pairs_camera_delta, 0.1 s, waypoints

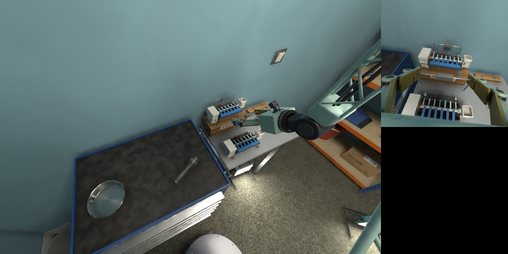R 304 -59 799, -33 -15 93, 91 -33 26, 150. Camera 819, 0 -62 -78

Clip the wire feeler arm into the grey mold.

position x=+0 y=+45 z=+56 rotation rx=-0.6 ry=+0.2 rz=+0.1 grip=-14
